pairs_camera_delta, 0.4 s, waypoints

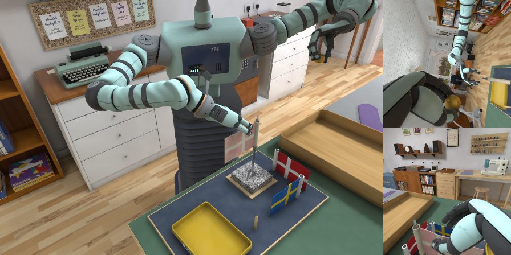R 142 -6 716, 62 30 73, 59 44 -68, 31, tips 13 18 105, 18 62 105, 4 61 105. L 357 -194 710, -18 98 -8, 93 20 30, 17, tips 12 -24 104, 20 -55 105, 5 -52 105. Base. Camera 689, -6 -82 -57

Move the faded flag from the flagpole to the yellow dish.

R: position x=+20 y=+11 z=+22 rotation rx=-0.2 ry=-0.2 rz=-0.5 grip=-11 thumb thumb_x=+0 thumb_y=+6 thumb_z=+0 index index_x=+0 index_y=-6 index_z=+0 middle middle_x=+0 middle_y=-6 middle_z=+0 | L: position x=+0 y=+0 z=+0 grip=-15 thumb thumb_x=+1 thumb_y=-15 thumb_z=-4 index index_x=-1 index_y=+7 index_z=-2 middle middle_x=+0 middle_y=+7 middle_z=-3 | base forward=+0 left=+0 turn_left=+0.0
